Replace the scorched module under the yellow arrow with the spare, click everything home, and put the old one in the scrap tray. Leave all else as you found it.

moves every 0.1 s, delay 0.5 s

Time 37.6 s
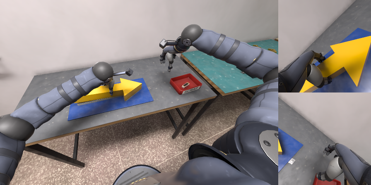C548 R539586377500600500473500596069t515505624i523589625m506589625r490540566l478539559e612550309 L461607350493600498527500404049t515487625i524422625m506422626r490457556l478458551e408574278

L500503499
hold
L500503500
hold
hold
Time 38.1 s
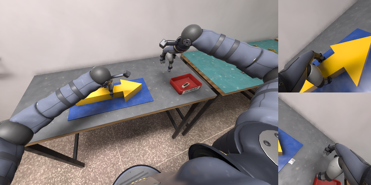C548 R539586377500600500473500596069t515505624i523589625m506589625r490540566l478539559e612550309 L461610351499600500527500404049t515487625i524422625m506422626r490457556l478458551e406578276

L500505500
L500507500
L500510500
L500514500
L500516500e499505497
L499518500e499505497
L499518500e499505497
L499517499
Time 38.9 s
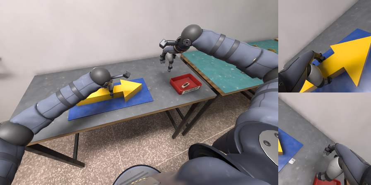C548 R539586378500600500473500596069t515505624i523589625m506589625r490540566l478539559e612550310 L461611351500600501527501404049t515487624i524422625m505422625r490457556l478458551e406578276

L499511500
L499505500
L500501500
L500498499
L500497499
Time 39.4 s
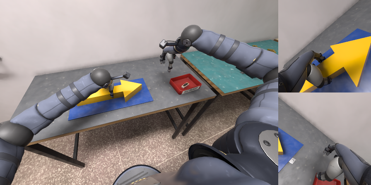C548 R538586378500600500473500596069t515505624i523589625m506589625r490540566l478539559e612550311 L461612352500600501527501404049t514487624i524423625m505423625r490457556l478458551e406578276

hold
hold
L500498500
L500500500t503466492i498517497m500517495
Lt501488499i499506500m500506499
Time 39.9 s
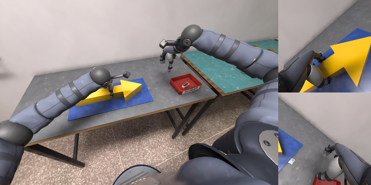C548 R539586377500600500473500596069t515505624i523589625m506589625r490540566l478539559e612550309 L461611350499600500527500404049t515487624i524422625m505422625r490457556l478458551e406578275

Lt500501500i500499500m500499500
Lt500502500i500498500m500498500
Lt500503500i500497500m500497500
Lt500503500i500496500m500496500
Lt500510499i500489500m500489500r500502503l501502502
Lt500506500i500492500m500492500r500503504l501503503
Lt500503500i500496500r500502506l501502506
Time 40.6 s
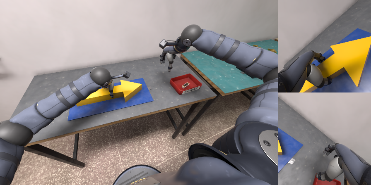C548 R539586377500600500473500596069t515505624i523589625m506589625r490540566l478539559e612550309 L461611351499600500527500404053t515489625i524421626m506421626r490457556l478458551e406578275

Lt500499500
L500497500t500504500i500495500m501495500r500500503l500500503
L500486500t500510500i500489500m501489500r500500502l500500502
L499472499r500500502l500500502
L496460498r500500502
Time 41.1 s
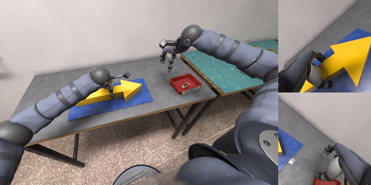C548 R539586377500600500473500596069t515505624i523589625m506589625r490540566l478539559e612550310 L461611351499600500527500404071t515497624i524411626m506411626r490460559l479461553e406578275

L492453497r500500502l500500502e495475505
L482454494e486473499
L473459492e481479493
L469468491500500499500e480486489
L472478492l501500500
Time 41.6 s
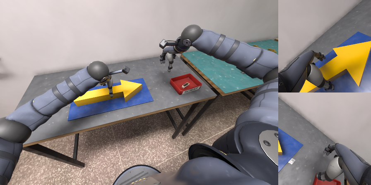C548 R539586377500600500473500596069t515505624i523589625m506589625r490540566l478539559e612550309 L461603350499600500527500404090t515506624i524401626m507401626r490460564l478461558e406575276

L484489495
L495496498
hold
hold
hold
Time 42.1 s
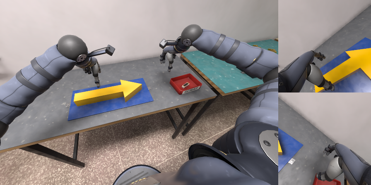C548 R539586377500600500473500596069t515505624i523589625m506589625r490540566l478539559e612550310 L449582347500600500527500404092t515507624i524400626m507400626r490460566l478461560e399564275

hold
hold
hold
hold
hold
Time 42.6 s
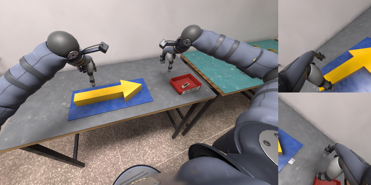C548 R539586377500600500473500596069t515505624i523589625m506589625r490540566l478539559e612550309 L446580346500600500527500404092t515507624i524400626m507400626r490460566l479461560e396563273

hold
hold
hold
hold
R500500500
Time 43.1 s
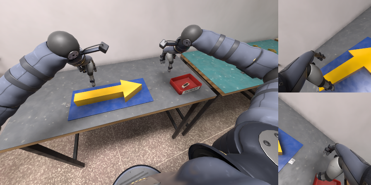C548 R539586377500600500473500596069t515505624i523589625m506589625r490540566l478539559e612550309 L446580346500600500527500404092t515507624i524400626m507400626r490460566l479461560e396563273

hold
hold
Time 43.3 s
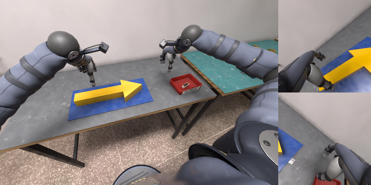C548 R539586377500600500473500596069t515505624i523589625m506589625r490540566l478539559e612550310 L446580346500600500527500404092t515507624i524400626m507400626r490460566l479461560e396563273

hold
hold
hold
L500500500
done
